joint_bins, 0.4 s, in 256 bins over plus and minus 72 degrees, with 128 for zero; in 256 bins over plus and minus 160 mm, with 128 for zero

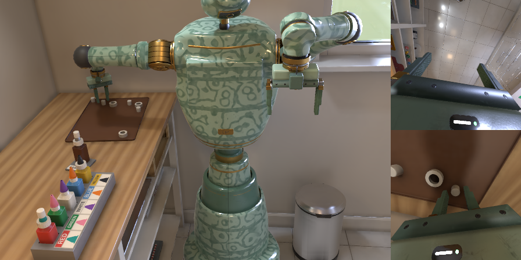R joints 133 90 74 82 -69 -83 -1, -229 -623 913, 1 -1 -100, 54 -84 1, 37. L joints 131 29 -108 71 162 -124 83, 534 207 1240, 0 0 -100, 0 100 0, 110. Torso joints 351. Base. Camera 1537 102 1746, -86 -14 -49, -12 99 -6

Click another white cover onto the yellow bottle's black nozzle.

129 130 129 126 127 131 127 86 128 128 128 128 128 128 128 255 128 128 128 128
